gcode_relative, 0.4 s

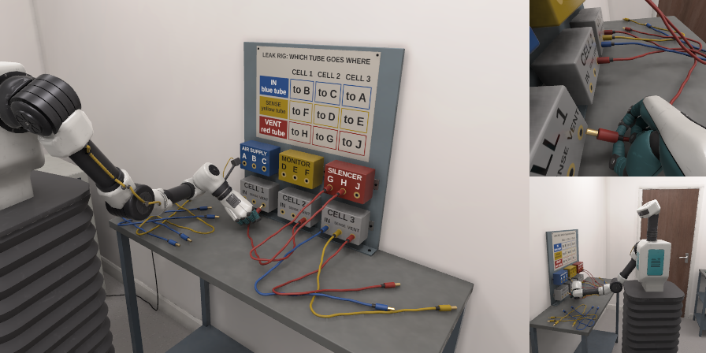R 560 -396 22, 58 -24 -78, -52 -84 -13, 0, tips 15 37 106, 19 54 108, 7 45 63, -10 43 56, -22 42 51. Base. Camera -539 -893 636, 86 36 -36, 39 -92 1

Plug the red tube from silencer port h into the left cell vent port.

G91 G1 X-0.1 Y-1.5 Z1.0 A0.0 B0.0 C0.0 S0.3
